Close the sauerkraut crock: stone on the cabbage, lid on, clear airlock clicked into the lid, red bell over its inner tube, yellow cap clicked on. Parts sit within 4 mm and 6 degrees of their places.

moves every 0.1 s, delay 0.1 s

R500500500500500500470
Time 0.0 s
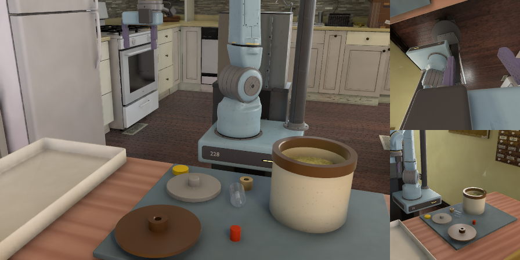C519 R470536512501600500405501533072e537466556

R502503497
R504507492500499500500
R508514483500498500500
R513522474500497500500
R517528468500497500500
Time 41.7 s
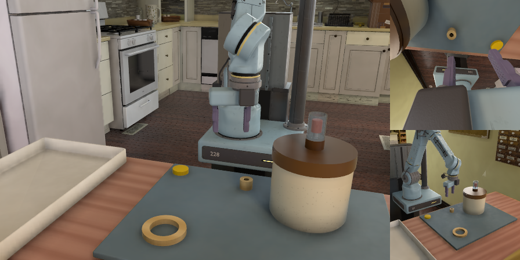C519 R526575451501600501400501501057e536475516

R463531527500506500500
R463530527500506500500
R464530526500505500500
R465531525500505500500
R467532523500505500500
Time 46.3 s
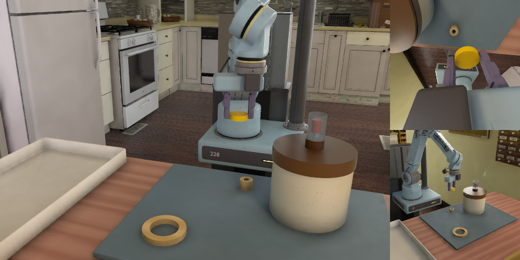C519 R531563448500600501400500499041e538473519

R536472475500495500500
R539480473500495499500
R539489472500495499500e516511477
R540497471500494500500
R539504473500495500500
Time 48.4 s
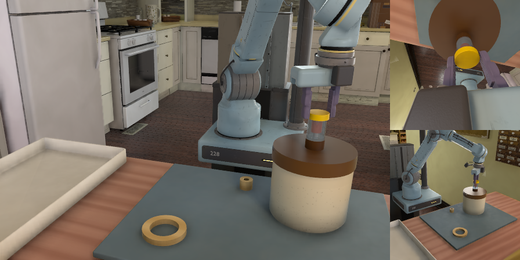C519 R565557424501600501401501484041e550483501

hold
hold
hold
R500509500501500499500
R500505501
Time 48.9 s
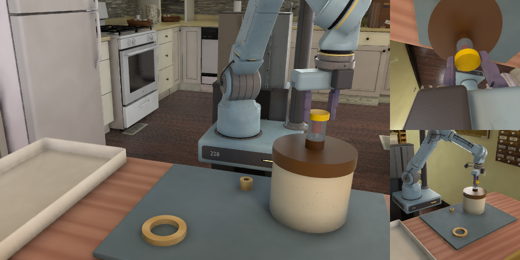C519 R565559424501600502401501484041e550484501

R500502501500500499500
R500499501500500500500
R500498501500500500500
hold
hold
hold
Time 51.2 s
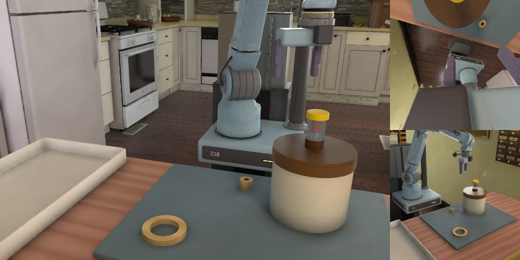C519 R562541448501600501401501484072e545471526

hold
hold
hold
hold
hold
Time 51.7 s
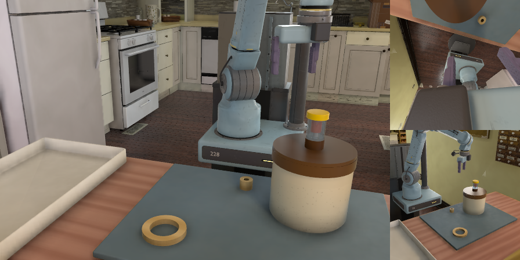C519 R562540450501600501401501484072e544470528

hold
hold
hold
hold
hold
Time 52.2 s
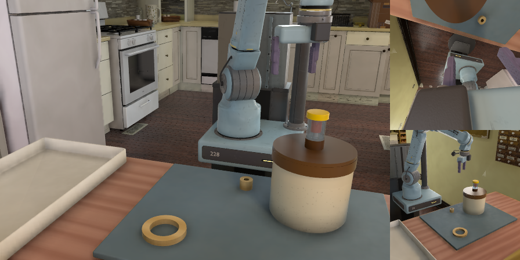C519 R562540450501600501401501484072e544470528

done
